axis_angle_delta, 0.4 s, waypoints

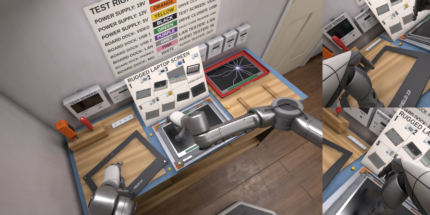R 691 136 894, -1 8 -100, 99 14 0, 72, tips 9 -10 133, 16 110 135, 6 47 80, -11 43 72. L 605 441 898, 1 -10 -100, -98 17 -3, 74, tips 9 10 133, 16 -112 134, 7 -47 80, -11 -43 71. Base. Camera 339 297 1726, 51 -17 -85, -46 -88 -10

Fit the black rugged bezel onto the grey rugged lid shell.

right position: 2.1 11.7 -1.4; rotation: 0.47 0.03 0.88 6.1; gripper: 7.2; thumb: 0.0 0.0 0.0; index: 0.0 0.2 0.0; middle: 0.0 0.0 0.0; ring: 0.0 0.0 0.0
left position: 0.0 16.5 -1.6; rotation: -0.10 0.03 0.99 28.0; gripper: 7.3; thumb: 0.0 0.0 0.0; index: 0.0 0.0 0.0; middle: -0.1 0.0 0.0; ring: 0.0 0.0 0.0
base: 0.0 0.0 0.0
